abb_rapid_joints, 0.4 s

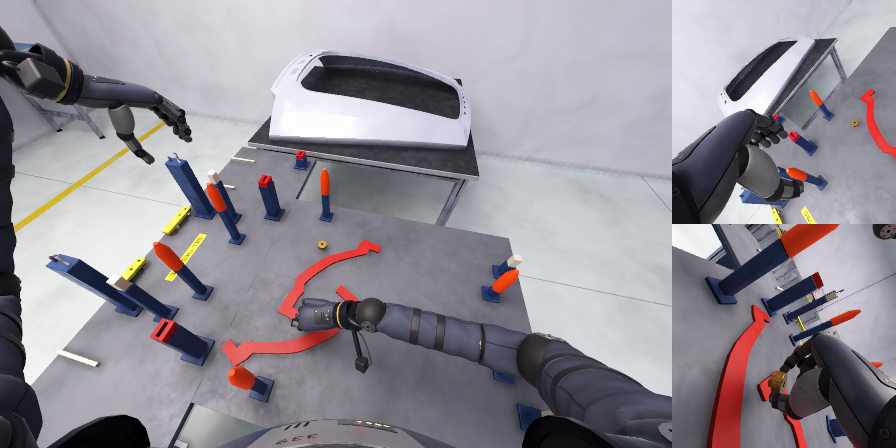R joints 28 28 -79 99 52 -21 -47, 356 87 59, 33 36 -87, -16 93 32, 16, tips 15 25 124, 15 67 125, 7 45 63, -10 43 56, -22 42 51. L joints 57 52 -14 102 77 -98 -4, 536 320 488, 7 -5 -100, -82 57 -8, 62, tips 15 -9 125, 21 -86 126, 4 -85 125, -12 -86 122, -28 -88 109. Torso joints 760. Base. Head 0 50. Camera 127 0 747, 64 0 -77, 0 -100 0
T_ROB_R: MoveAbsJ [27.6,27.7,-78.5,98.9,52.0,-20.8,-47.0], vmax, fine, tool0;
T_ROB_R: g_MoveTo 16.1;
T_ROB_R: Set_thumb [14.9,25.0,124.4];
T_ROB_R: Set_index [14.8,66.9,124.9];
T_ROB_R: Set_middle [6.6,45.2,62.8];
T_ROB_R: Set_ring [-10.1,43.2,55.8];
T_ROB_R: Set_little [-21.8,41.7,50.9];
T_ROB_L: MoveAbsJ [56.7,51.8,-14.1,101.6,77.4,-97.7,-4.5], vmax, fine, tool0;
T_ROB_L: g_MoveTo 61.9;
T_ROB_L: Set_thumb [14.5,-8.5,124.7];
T_ROB_L: Set_index [21.0,-85.5,125.7];
T_ROB_L: Set_middle [4.0,-85.5,125.4];
T_ROB_L: Set_ring [-12.5,-86.2,121.6];
T_ROB_L: Set_little [-27.9,-88.3,109.0];
Set_torso [759.8];
Set_base [0.0,0.0,0.0];
Set_head [0.1,50.1];

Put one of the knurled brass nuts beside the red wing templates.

T_ROB_R: MoveAbsJ [23.0,13.7,-76.2,92.7,27.5,-27.3,-49.5], vmax, fine, tool0;
T_ROB_R: g_MoveTo 0.9;
T_ROB_R: Set_thumb [16.3,41.8,120.2];
T_ROB_R: Set_index [17.2,50.9,120.4];
T_ROB_R: Set_middle [6.6,44.5,62.6];
T_ROB_R: Set_ring [-10.2,43.5,55.6];
T_ROB_R: Set_little [-21.4,41.7,51.0];
T_ROB_L: MoveAbsJ [56.7,51.8,-14.1,101.6,77.5,-97.7,-4.5], vmax, fine, tool0;
T_ROB_L: g_MoveTo 62.0;
T_ROB_L: Set_thumb [14.6,-8.2,124.7];
T_ROB_L: Set_index [21.0,-85.7,125.7];
T_ROB_L: Set_middle [4.0,-86.0,125.3];
T_ROB_L: Set_ring [-12.5,-86.0,121.6];
T_ROB_L: Set_little [-27.9,-88.1,109.1];
